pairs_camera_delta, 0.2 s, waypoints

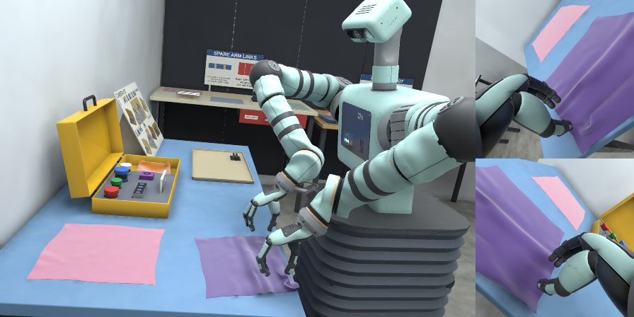R 60 175 1022, -11 96 27, -99 -7 -14, 32, tips 13 17 104, 17 62 105, 3 62 106. L 83 231 836, -11 96 27, 99 8 14, 32, tips 13 -17 105, 18 -62 105, 3 -62 105. Base. Camera 488, 11 -96 -28

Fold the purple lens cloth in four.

R: position x=-9 y=-7 z=-3 rotation rx=+0.0 ry=+0.0 rz=+0.1 grip=+1 thumb thumb_x=+0 thumb_y=+0 thumb_z=+0 index index_x=+0 index_y=+0 index_z=+0 middle middle_x=+0 middle_y=+0 middle_z=+0 | L: position x=-8 y=-7 z=-3 grip=+1 thumb thumb_x=+0 thumb_y=+0 thumb_z=+0 index index_x=+0 index_y=+0 index_z=+0 middle middle_x=+0 middle_y=+1 middle_z=+0
